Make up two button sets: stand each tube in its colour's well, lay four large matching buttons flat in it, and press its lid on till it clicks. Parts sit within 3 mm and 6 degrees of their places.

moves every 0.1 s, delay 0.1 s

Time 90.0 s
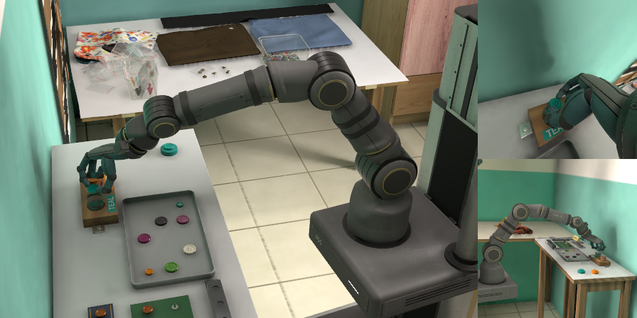C535 R433700504471588462421500561012t515522591i515554592m505538555e546646519

hold
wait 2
R500503500
R500507499
R500508499
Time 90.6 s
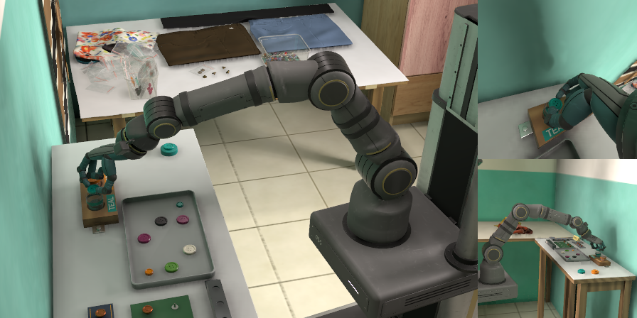C535 R433701504471588462421500561012t515522591i515554592m505538555e546646519

R500507499
R500504500
hold
Rt499502498m500499501
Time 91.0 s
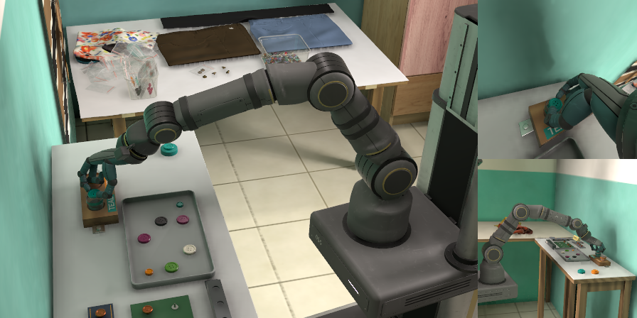C535 R434703504471588462421500561012t515522591i515554592m505538555e545647519

Rt499503498i500495498
Rm500500499
Rt499503499
R499500500t500501500i501498500m500500499
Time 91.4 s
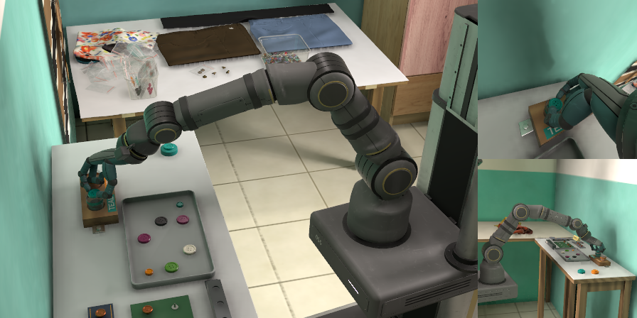C535 R434703504471588462421500561011t515522591i514554592m505537555e545647519

R499499500t500499500i501500500m500500501
R499498500t500498500i500502500
R500497502t500497500i500503500
R503493510499503500500t499495500i499507500m500500502
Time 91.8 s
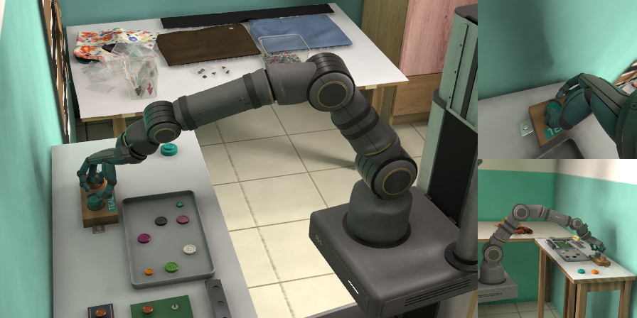C535 R433702504471588462421500561014t515520591i515556592m505537556e545647519

R506491521499505500500i499507500m500499504
R511493537500509500500i499505499m500500505
R514497550500512500500m500500504
R517502558500515500500m500500503
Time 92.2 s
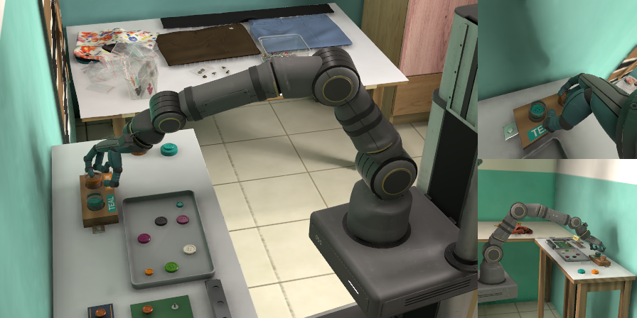C535 R438700519466588466429500570021t514516591i514562591m505537561e550644521

R517506560500515500500
R517509559500515500500
R517510559500515500500
R517510559500515500500
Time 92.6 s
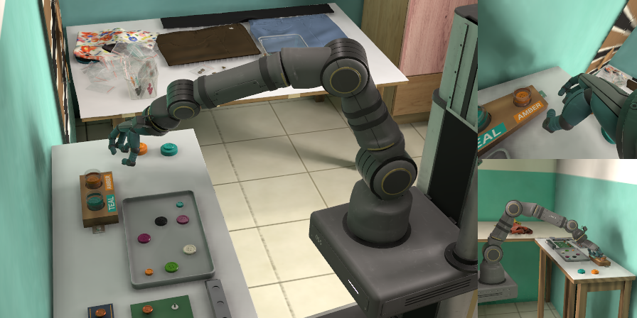C535 R443703539461587471442500581021t514516591i514563591m505536562e554641524

R516509556500514500500
R513508546500512500500
R509506533500509500500
R505503518
